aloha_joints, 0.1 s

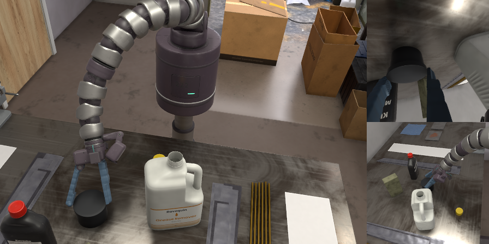R joints 4 26 25 15 49 13 -104, 704 -241 969, 60 25 -76, -23 96 14, 108. Torso joints 412. Camera 1402 9 1951, -75 -1 -66, -5 100 5
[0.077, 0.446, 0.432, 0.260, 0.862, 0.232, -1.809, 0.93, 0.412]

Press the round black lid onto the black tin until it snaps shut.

[0.074, 0.448, 0.434, 0.259, 0.865, 0.233, -1.811, 0.85, 0.412]
